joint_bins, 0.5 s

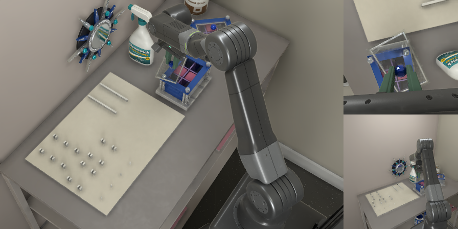R joints 22 50 65 0 65 74, 599 -284 182, 0 0 -100, 99 -11 0, 22. Torso joints 537. Base. Camera 78 642 1445, 26 -49 -83, -82 -57 8

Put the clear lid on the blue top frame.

149 139 126 128 119 152 0 128 128 128 128
